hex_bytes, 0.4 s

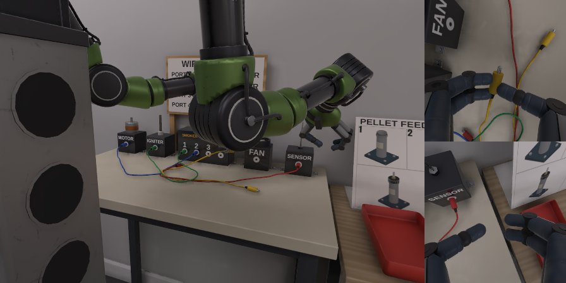R 336 179 735, 39 85 36, 80 -11 -59, 24, tips 0 -21 129, 12 21 131, -12 20 131. L 56 227 821, 27 96 10, -16 15 -98, 4, tips 0 10 125, 12 -11 130, -12 -11 130. Base. Camera 312, 0 22 97, 100 -2 0

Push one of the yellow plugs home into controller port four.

800800800800800800CF18008008008008008008008008007AF76278A8CE8EA4B5FFF800800800800800800800800800800800800
